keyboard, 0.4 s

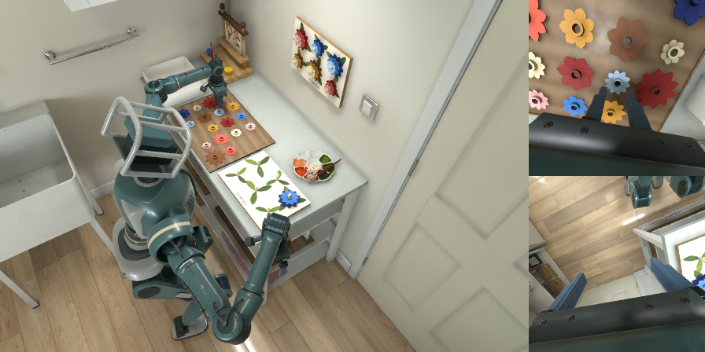R 56 1153 569, -1 100 0, -40 -1 92, 110. L -206 1260 1467, -1 100 -1, -53 0 85, 34. Base. Camera 1335, 2 78 62, 100 -2 0

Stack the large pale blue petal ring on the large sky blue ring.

L> a1 f41 i1
